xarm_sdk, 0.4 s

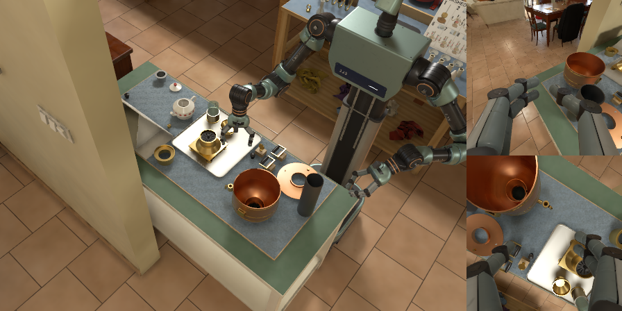R 532 -286 269, 18 12 -98, 54 -84 0, 94, tips 0 -56 145, 12 55 146, -12 55 147. L 490 220 368, 75 -44 -49, -54 -83 -9, 15, tips 0 17 146, 12 -16 147, -12 -15 147. Base. Camera 1445 392 1664, -48 -37 -80, -64 77 4
right.set_servo_cartesian([532.2, -286.3, 268.7, -179.8, -12.5, 32.7])
right.set_gripper_position(633)
right.move_thumb(0.0, -56.0, 145.3)
right.move_index(11.5, 55.0, 146.4)
right.move_middle(-11.5, 54.9, 146.6)
left.set_servo_cartesian([489.6, 219.9, 368.4, -170.0, -60.1, -41.9])
left.set_gripper_position(102)
left.move_thumb(0.0, 16.8, 146.1)
left.move_index(11.5, -15.7, 146.7)
left.move_middle(-11.5, -15.4, 147.0)
base.move(0.0, 0.0, 0.0)

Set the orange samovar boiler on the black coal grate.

right.set_servo_cartesian([532.1, -286.2, 268.7, -179.8, -12.5, 32.7])
right.set_gripper_position(636)
right.move_thumb(0.0, -56.3, 145.3)
right.move_index(11.5, 55.1, 146.4)
right.move_middle(-11.5, 55.5, 146.6)
left.set_servo_cartesian([489.5, 220.1, 368.4, -170.0, -60.1, -41.8])
left.move_thumb(0.0, 17.0, 146.0)
left.move_index(11.5, -15.4, 146.6)
left.move_middle(-11.5, -15.3, 147.0)
base.move(5.4, 18.4, 0.0)
